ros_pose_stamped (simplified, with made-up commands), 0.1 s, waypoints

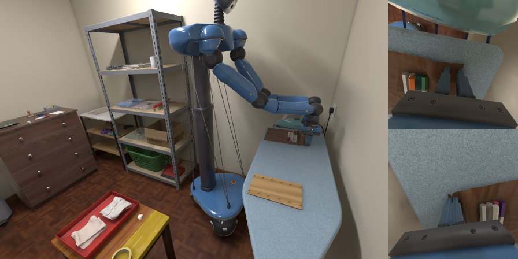R 610 3 893, -1 0 -100, -100 -2 1, 2. L 605 167 893, -2 0 -100, 100 2 -2, 19. Base. Camera 535 -1164 1476, -50 76 -41, 85 52 -8
right_pose: {position: {x: 0.6102, y: 0.0029, z: 0.8925}, orientation: {x: 0.715, y: -0.699, z: -0.004, w: 0.005}}
right_gripper: {position: 0.0017}
left_pose: {position: {x: 0.6047, y: 0.1671, z: 0.8928}, orientation: {x: -0.699, y: -0.715, z: 0.006, w: 0.006}}
left_gripper: {position: 0.0187}
base: {forward: 0.0000, left: 0.0000, turn_left: 0.000}

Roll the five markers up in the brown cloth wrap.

right_pose: {position: {x: 0.6081, y: 0.0023, z: 0.8872}, orientation: {x: 0.715, y: -0.699, z: -0.008, w: 0.005}}
right_gripper: {position: 0.0040}
left_pose: {position: {x: 0.6078, y: 0.1682, z: 0.8894}, orientation: {x: -0.699, y: -0.715, z: 0.007, w: 0.006}}
left_gripper: {position: 0.0237}
base: {forward: 0.0000, left: 0.0003, turn_left: 0.001}
